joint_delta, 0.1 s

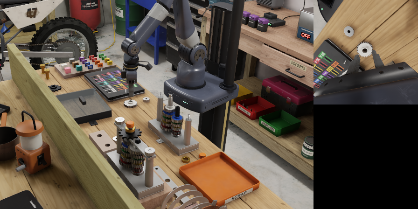R joints 9 25 109 0 46 -154, 406 -52 73, 0 0 -100, 57 82 0, 39. Torso joints 514. Base. Camera 1458 1287 959, -59 -65 -49, -75 66 3

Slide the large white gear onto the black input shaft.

R507520505496474496500 B500500500
